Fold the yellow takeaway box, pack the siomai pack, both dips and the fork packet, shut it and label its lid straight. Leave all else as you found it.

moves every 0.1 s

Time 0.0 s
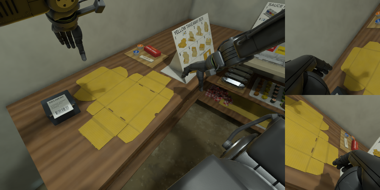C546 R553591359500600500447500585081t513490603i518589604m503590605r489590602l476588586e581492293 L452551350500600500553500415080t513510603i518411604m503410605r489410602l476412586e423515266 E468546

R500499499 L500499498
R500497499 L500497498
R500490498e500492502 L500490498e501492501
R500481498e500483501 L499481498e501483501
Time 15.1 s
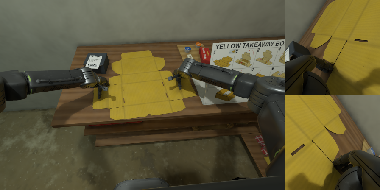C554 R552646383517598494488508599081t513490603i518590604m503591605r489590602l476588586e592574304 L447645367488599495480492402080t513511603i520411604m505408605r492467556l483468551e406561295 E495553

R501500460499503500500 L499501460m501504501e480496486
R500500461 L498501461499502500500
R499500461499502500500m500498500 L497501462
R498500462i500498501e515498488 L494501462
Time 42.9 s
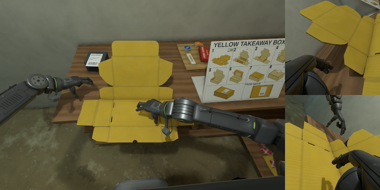C554 R507633323482598512420479556081t513490603i520589604m506590605r492534556l482533550e605592282 L429634358527595514433529431080t513511603i520411604m505410605r492467556l483468551e388582266 E495553

hold
hold
R501505509499491496500
R501510519498483493500
R501512527497478491500
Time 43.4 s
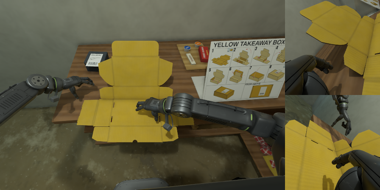C554 R507635325486599509414483549081t513490603i520589604m506590605r492534556l482533550e604590286 L429634358527595515433529431080t513511603i520411604m505410605r492467556l483468551e388582266 E495553

R500512528496477491500
R500512528496477491500
R500512526497478492500
R501515519498484495500
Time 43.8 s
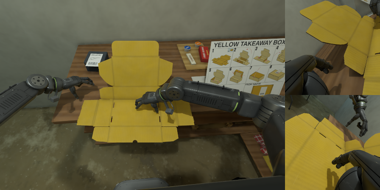C554 R507641336496600502402496521081t513490603i520589604m506590605r492534556l482533550e597583297 L429634358527595514433529431080t513511603i520411604m505410605r492467556l483468551e388582266 E495553

R501518510
R501521505
R501522502
R501516501
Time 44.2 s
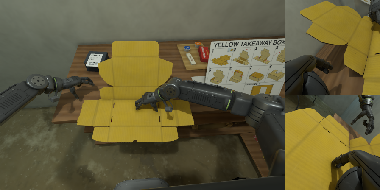C554 R507646339496600501401496516081t514489603i520589604m506590605r492534556l482533550e593585299 L429634358527595515433529431080t513511603i520411604m505410605r492467556l483468551e388582266 E495553

hold
Rm499500501
Rt499502501
hold
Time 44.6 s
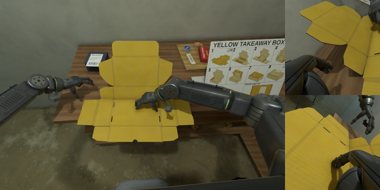C553 R507647340496600502401496516081t514487603i520589604m507589604r492534556l482533550e593585300 L429634359527595515433529431080t513511603i520411604m505410605r492467556l483468551e388582268 E495553

Rt498503501m498501501
Rt498504501
Rm497501502
Rt498505501 L501500502
hold
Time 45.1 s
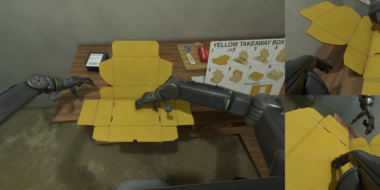C553 R507646340496600502401496516081t513487602i520589604m506589604r492534556l482533550e593585300 L429634359527595515433529431080t513511603i520411604m505410605r492467556l483468551e389582268 E495553

Rt497505502
Rt497506502
Rm497501502
hold
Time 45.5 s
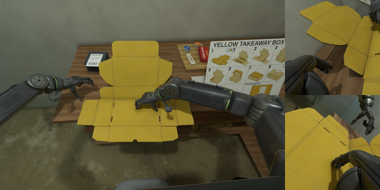C553 R507646340496600502401496516081t513488603i520589604m506590605r492534556l482533550e593585300 L429634359527595515433529431080t513511603i520411604m505410605r492467556l483468551e389582268 E495553

Rt497506501
Rm496501501
Rt497506501
L501504503499501501500t500498501i500502501m500502500
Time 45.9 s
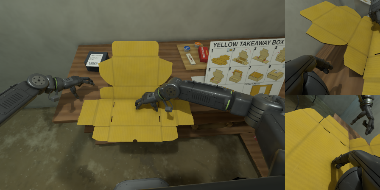C553 R507646340496600502401496516081t513488603i520589604m506590606r492534556l482533550e593585300 L429634359527595515433529431080t513511603i520411604m505410605r492467556l483468551e388582268 E495553

Rt497507502 L504520511497503504500
Rm497500501 L511535519495507506500
L525531518496514505500
Rt498508501 L535516509499518503500e527506528
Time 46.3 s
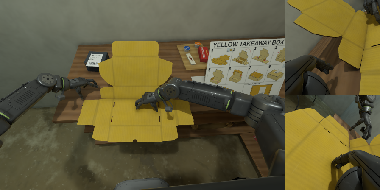C553 R507646340496600502401496516081t513488603i520589604m505590605r492534556l482533550e593585300 L432642363524597509427523436080t513509604i520413605m505412605r492467556l483468551e396586276 E495553

Rt498508501 L531500490503517501500
Rt497507501 L518492474505512500500
L509490462504507499500
Rt496505500 L508490459503504500500
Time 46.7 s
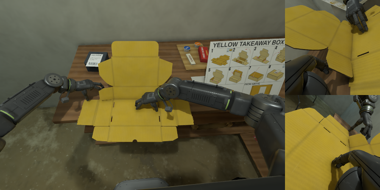C553 R507647340497600501401496516081t513489603i520589604m506591605r492534556l482533550e593585300 L440641357524597509417525450080t513509604i520412605m505412605r492467556l483468551e394586274 E495553

L515491461501499503500
Rm496499500 L523493466499494507500
L532495471497489509500i500499500
Rt495506501m496498501 L537497476495486508500
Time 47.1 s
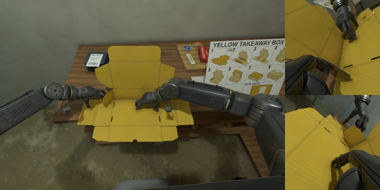C553 R507647340497600501401497516081t513488602i520589604m505591605r492534556l482533550e593585300 L447638344516598510418519445080t513509604i519413605m505412605r492467556l483468551e387581266 E495553

Rt496506501 L542499482494482507500i501499500
L543502490494479506500
L541506500495478505500i502498499
L537509510495478505500i502497499
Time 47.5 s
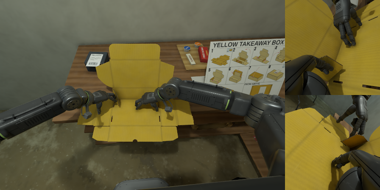C553 R507647340497600501401497516081t512488602i520589604m505590605r492534556l482533550e593585300 L459639339507600506430509429080t513509604i519414605m505412605r492467556l483468551e390584269 E495553

Rm497498502 L533512516495478504500e532524524
Rt497506501 L529512517495479504500
L520509513496485503500
Rm497497502 Li499501500
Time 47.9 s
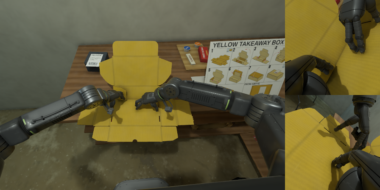C553 R507647340497600501401497516081t512488602i520589604m505591605r492534556l482533550e592585300 L471642343501600501451501413080t513509604i521411604m505413605r492467556l483468551e400591277 E495553

hold
Lm500499500
Lm500498500
hold
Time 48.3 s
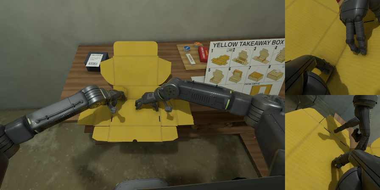C553 R507647340497600502401496516081t512488602i520589604m505591605r492534556l482533550e593585300 L471643344500600500453500412080t513509604i520412604m505413605r492467556l483468551e401592278 E495553

Rm497496502
L499502502
L499503503
hold
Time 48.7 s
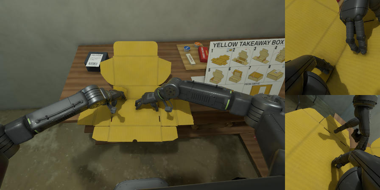C553 R507647340497600502401496516081t512488602i520589604m505591605r492534556l482533550e592585300 L471643344500600500453500412080t513509604i520412604m505412605r492467556l483468551e401592278 E495553

hold
hold
hold
Rm498495502
Lm500498500
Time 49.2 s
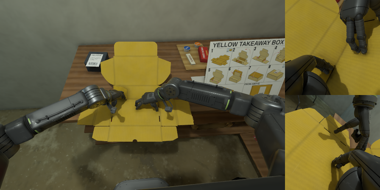C553 R507647340497600502401496516081t513488602i520589604m505591605r492534556l482533550e592585300 L471643344500600500453500412080t513509604i520412604m506412605r492467556l483468551e401592278 E495553

hold
hold
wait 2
Rm497494501
Lm499498500
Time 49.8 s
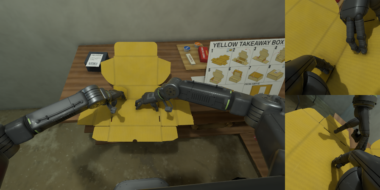C553 R507647340497600502401496516081t513488602i520589604m505591605r492534556l482533550e593585300 L471643344500600500453500412080t513509604i520412604m506412605r492467556l483468551e401592278 E495553

hold
hold
Rm498494502 Lm499499500
hold
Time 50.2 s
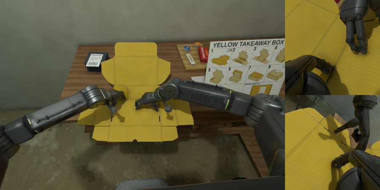C553 R507647340497600501401497516081t513488602i520589604m505590605r492534556l482533550e592585300 L471643344500600500453500412080t513509604i520412604m505412605r492467556l483468551e401592278 E495553

hold
hold
Rm498493503
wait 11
Rm498492502 Lm499500500
Lm499500500
Lm500500499
Lm500499500
Lm500499500
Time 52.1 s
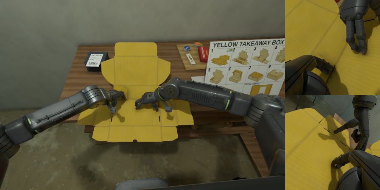C553 R507647340496600502401496516081t513488602i520589604m505590605r492534556l482533550e593585300 L471643344500600500453500412080t513509604i520412604m506412605r492467556l483468551e401592278 E495553

Rm497492502
hold
hold
hold
Lm501499500
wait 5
Lm500499500
hold
hold
hold
hold
Rm498492501 Lm499499500
hold
hold
hold
Rm498491502
hold
Rm498491503
hold
hold
L495492489502505499500m500498501
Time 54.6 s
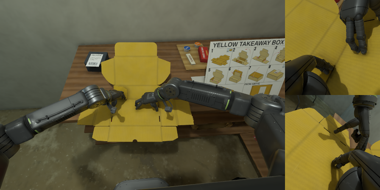C553 R507647340496600502401496516081t513488602i520589604m505590605r492534556l482533550e592585300 L471643344500600500453500412080t513509604i520412604m505412605r492467556l483468551e401592278 E495553

L491481477504510497500
Rt496507501 L484470471505515497500m500499500
Rm497491503 L481465472504518497500
L479464472505519495500m500501499
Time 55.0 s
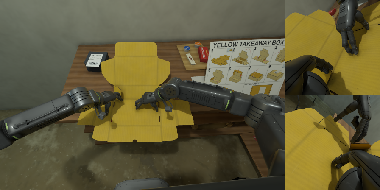C553 R507647340496600502401496516081t513488602i520589604m505590605r492534556l482533550e593585300 L467634335503600506440506420080t513509604i520412604m505411606r492467556l483468551e391585270 E495553

L480469469507518491500
L486483462512515486500m500501500
Rm497491502 L494497455516512481500
L500506450518509478500
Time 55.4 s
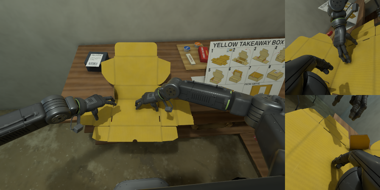C553 R507646340496600502401496516081t513488602i520589604m505590606r492534556l482533550e593585300 L462627323519597518429526435080t513509604i520412604m505412605r492467556l483468551e380576255 E495553

L502509448518509476500
L504513449518508476500
L505517451517508477500
L509527452516506478500
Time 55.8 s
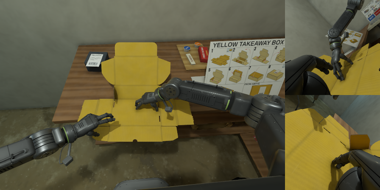C553 R507647340496600502401496516081t512488602i520589604m505590605r492534556l482533550e593586300 L464630306547581535435558451080t513509604i520412604m505412605r492467556l483468551e377576237 E495553

L512537454516503479500
L515547456515501479500
L516553459514500480500
Rm498491501 L516557468510500485500
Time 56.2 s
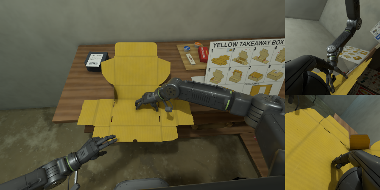C553 R507647340496600502401496516081t512488602i520589604m505590605r492534556l482533550e593586300 L469644290566559547452581466080t513509604i520412604m505412605r492467556l483468551e384590228 E495553

L514561480506500491500
L511558497502501496500
L509550513
Rm499491502 L506531528
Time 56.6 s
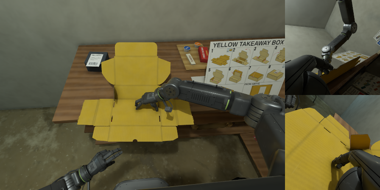C553 R507647340497600502401496516081t512487602i520589604m505590605r492534556l482533550e593585300 L473663287571549550460587472080t513509604i520412604m505412605r492467556l483468551e397606229 E495553

L504511539
L502488534498499502500
L500470520498499504500
Rt497507501m499491503 L498458510494497509500
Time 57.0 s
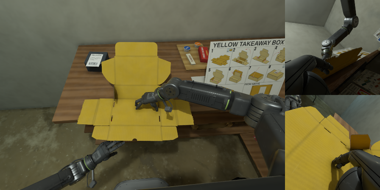C553 R507647340497600502401497517081t513487602i520589604m505590605r492534556l482533550e593585300 L474662297570551549458586471080t513509604i520412604m506413606r492467556l483468551e398607234 E495553

L497453510489496515500
L498454516485495519500
L498457522482495522500m499496499
Rm500490502 L499464530481495523500m499495498
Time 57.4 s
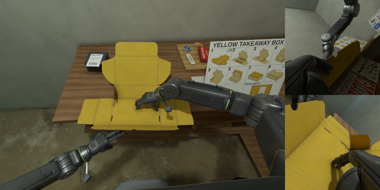C553 R507647340496600502401496517081t512488602i520589604m505590605r492534556l482533550e593585300 L472647302554572543444570455080t513509604i520412604m506415606r492467556l483468551e387595232 E495553

L500472536480495523500m499494498
L500483540480494523500m499493498e506508530
L501494541480494523500m499493499
L501500531485495517500m498492499
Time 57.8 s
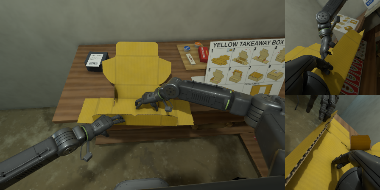C553 R507646340497600502401496517081t512488602i520589604m504590605r492534556l482533550e593585300 L472641312532590528433543440080t513509604i520412604m507415605r492467556l483468551e388596241 E495553

L501502519491497510500m497492499
Rm502490502 Lm496492499
hold
Lm496495500
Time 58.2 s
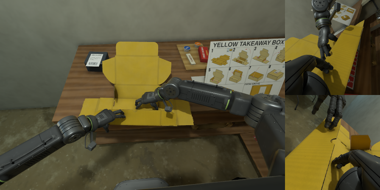C553 R507646340497600502402496517081t513488602i520589604m504590605r492534556l482533550e593585300 L471640317520596519430528434080t513509604i520412604m506411604r492467556l483468551e390598246 E495553

hold
Rm502489502
hold
Lm497497500
Rm502489502
hold
Lm498498500
Rm503489502
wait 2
Lm498498500
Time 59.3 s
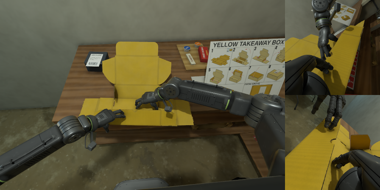C553 R507646340497600502402496517081t513488602i520589604m505590605r492534556l482533550e593585300 L471640317520596519430528434080t513509604i520412604m505411605r492467556l483468551e390598246 E495553

hold
Rm502488502 Lm498499500
hold
hold
hold
hold
Lm498500500
Rt496507501
Rm503488502
hold
hold
Lm498500500
hold
hold
Rm502487502 Lm498501500
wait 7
Lm498501501
hold
hold
Lm499501501
hold
hold
Rm502486502
Rt496508501 Lm498501500
hold
hold
hold
Lm498502500
hold
hold
hold
Rt495508502
hold
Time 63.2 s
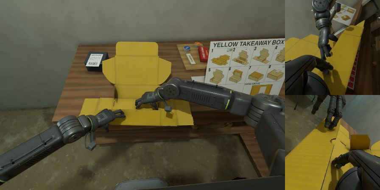C553 R507646340496600502402496518081t513488602i520589604m505590605r492534556l482533550e593585300 L471640317521596519430528434080t513509604i520412604m505412605r492467556l483468551e390598246 E495553

hold
hold
Rt495507500
Rt495506500
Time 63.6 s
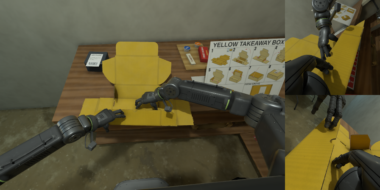C553 R507646340496600502402496518081t514488602i520589604m505590605r492534556l482533550e593585300 L471640317521596519430528434080t513509604i520412604m505412605r492467556l483468551e390598246 E495553

Lm499501501
Rt496506501
Rt498506501
Rt497506501
Rt498506501
Rt496506501
Rt498506501
Rt496506501
Rt497506501
